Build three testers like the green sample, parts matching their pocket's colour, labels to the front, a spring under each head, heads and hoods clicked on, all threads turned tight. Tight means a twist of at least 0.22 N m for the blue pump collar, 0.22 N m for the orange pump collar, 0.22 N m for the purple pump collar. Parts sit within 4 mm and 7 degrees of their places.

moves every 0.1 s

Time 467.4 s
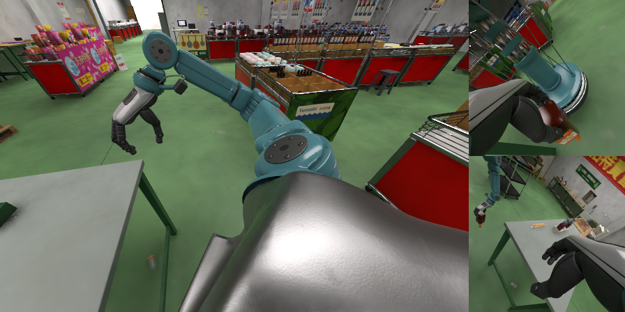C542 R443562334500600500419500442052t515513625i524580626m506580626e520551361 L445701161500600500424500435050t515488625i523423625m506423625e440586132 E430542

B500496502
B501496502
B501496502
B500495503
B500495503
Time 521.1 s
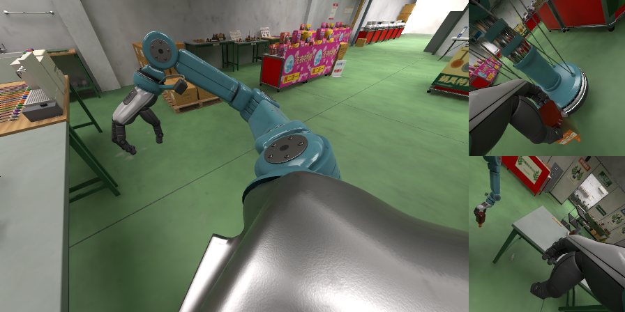C542 R443562334500600500419500442052t515513625i524580626m506580626e520551361 L445701161500600500424500435050t514488624i524424625m507423625e440586132 E430542

B501496503
B500496503
B500496503
Lt504465493 B500496503
B501496502
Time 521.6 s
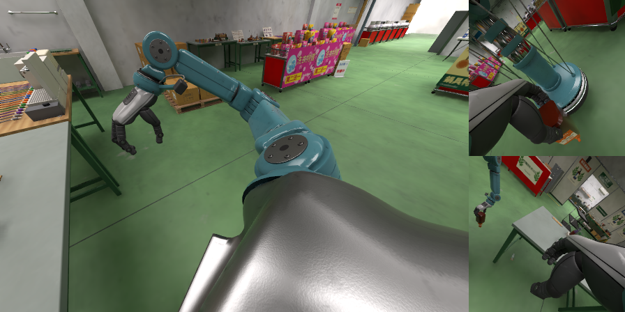C542 R443562334500600500419500442052t515513625i524580626m506580626e520551361 L444701161500600500424500435050t514488624i524424625m507423625e440586132 E430542

B501497502
B500497502
B500497502
B500497501
hold
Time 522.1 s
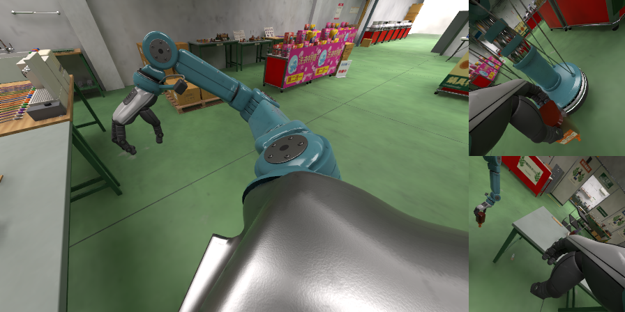C542 R443562334500600500419500442052t515513625i524580626m506580626e520551361 L444701161500600500424500435050t515488625i524424625m507423625e440586132 E430542

B500499501
Lt504465492
B500499501
hold
hold
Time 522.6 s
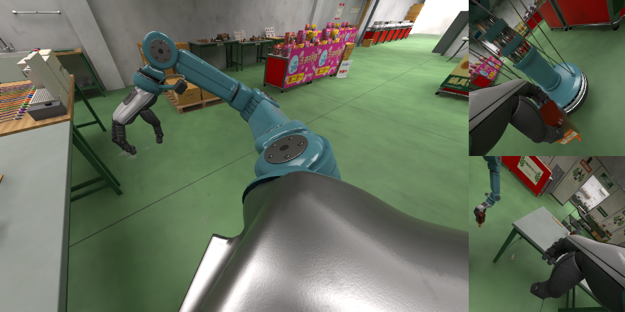C542 R443562334500600500419500442052t515513625i524580626m506580626e520551361 L445701160500600500424500435050t516488625i524424625m507424625e440586132 E430542

hold
B500499500
hold
B500498501
hold
B501498502
